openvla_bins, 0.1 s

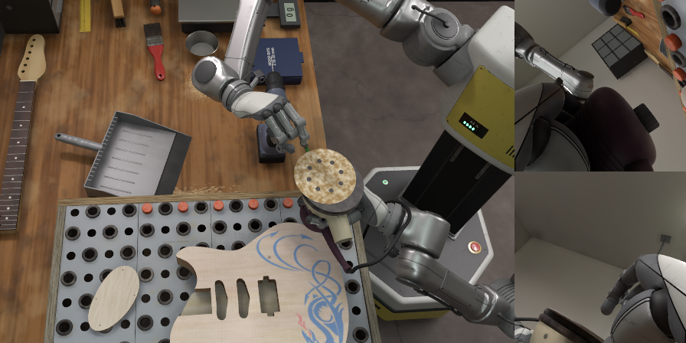R 78 -44 1057, 56 83 7, 35 -16 -92, 24, tips 15 23 122, 17 79 124, 7 47 80, -11 44 72. L 99 70 1105, -97 18 -18, 24 86 -45, 25, tips 14 -24 132, 25 -69 134, 6 -61 134, -10 -80 131. Camera 1342, 7 -49 -87

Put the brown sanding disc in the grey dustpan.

128 129 128 128 128 128 52 128 130 128 128 126 128 128 128 128 128 128 128 128 128 128 128 128 128 25 128 128 128 128 128 128 128 128 128 128 128 128
